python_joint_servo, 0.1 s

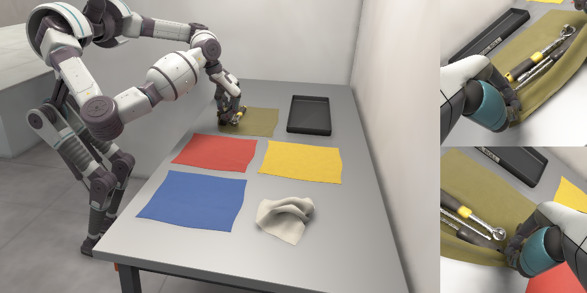R joints 85 39 -49 109 51 -100 49, 724 -149 926, -26 0 -96, 96 2 -26, 0, tips 23 57 150, 32 67 154, 6 65 153. L joints 102 48 -84 121 42 -72 68, 690 91 879, 2 -1 -100, -98 18 -3, 0, tips 21 -58 149, 30 -68 153, 6 -67 152. Torso joints 406. Base. Camera 1040 -1446 1435, -22 87 -44, 97 24 0
right.servo_j([1.483, 0.678, -0.849, 1.896, 0.889, -1.747, 0.861])
right.gripper.move(0.000)
right.move_thumb(0.023, 0.057, 0.150)
right.move_index(0.032, 0.067, 0.154)
right.move_middle(0.006, 0.065, 0.153)
left.servo_j([1.786, 0.846, -1.468, 2.117, 0.727, -1.265, 1.180])
left.gripper.move(0.000)
left.move_thumb(0.021, -0.058, 0.149)
left.move_index(0.030, -0.068, 0.153)
left.move_middle(0.006, -0.067, 0.152)
torso.move(0.406)
base.move(0.000, 0.000, 0.000)

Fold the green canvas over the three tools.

right.servo_j([1.483, 0.677, -0.849, 1.895, 0.889, -1.747, 0.861])
right.move_thumb(0.025, 0.080, 0.138)
right.move_index(0.029, 0.048, 0.145)
right.move_middle(0.007, 0.059, 0.149)
left.servo_j([1.784, 0.844, -1.469, 2.114, 0.726, -1.264, 1.180])
left.move_thumb(0.025, -0.079, 0.139)
left.move_index(0.029, -0.049, 0.145)
left.move_middle(0.007, -0.059, 0.149)
